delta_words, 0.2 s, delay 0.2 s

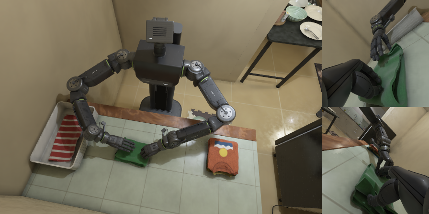R -191 1014 283, 32 94 -8, 92 -33 -22, 72, tips 13 25 104, 20 107 94, 3 112 99, -13 109 94, -28 97 79. L -70 1022 238, -41 90 -15, 85 44 30, 6, tips 13 -30 104, 18 -48 106, 3 -49 105, -10 -49 102, -24 -51 92. Base. Camera 1909, 2 89 46, 100 -2 0

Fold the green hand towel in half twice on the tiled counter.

R right 1 down 3 tipaway 1 tipleft 3 open 1t499499500i500500500m500499500r500500500l500500500 L down 2 open 5t499505501i500500500m500500501l500500500 B500500500
